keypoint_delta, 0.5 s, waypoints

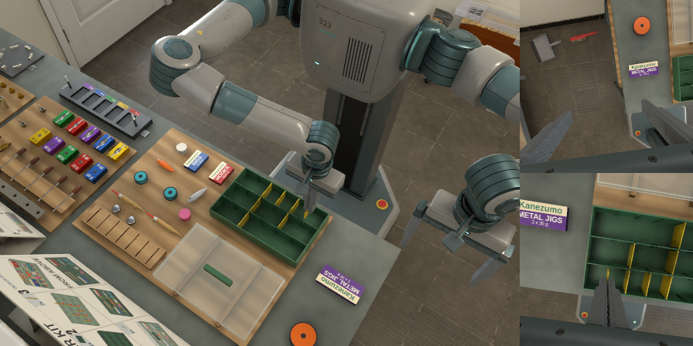R 113 974 580, 0 100 0, -83 0 56, 1. L 334 795 354, 0 100 0, -82 0 57, 128. Base. Camera 1053, -1 82 57, 100 1 0

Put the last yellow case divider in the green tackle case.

R501512500496500503503500498 L500500500500500500500500500 B500499500
